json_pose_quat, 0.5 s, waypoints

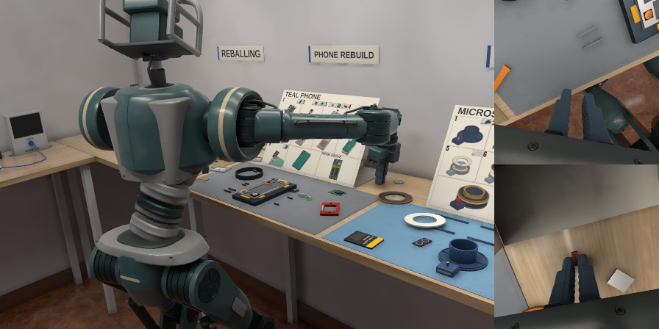R 522 -438 835, 6 13 -99, 93 -36 1, 7. L 288 70 906, 0 0 -100, -86 -51 0, 16. Base. Camera -909 -778 1380, 82 48 -31, 48 -88 -8
{"right": {"position": [0.522, -0.438, 0.835], "rotation": [0.038, -0.822, -0.565, -0.060], "gripper": 0.007}, "left": {"position": [0.288, 0.070, 0.906], "rotation": [0.001, 0.869, -0.495, 0.001], "gripper": 0.016}, "base": [0.000, 0.000, 0.000]}

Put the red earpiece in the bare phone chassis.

{"right": {"position": [0.510, -0.446, 0.891], "rotation": [0.027, -0.763, -0.643, -0.058], "gripper": 0.000}, "left": {"position": [0.346, 0.091, 0.907], "rotation": [0.001, 0.839, -0.545, 0.001]}}
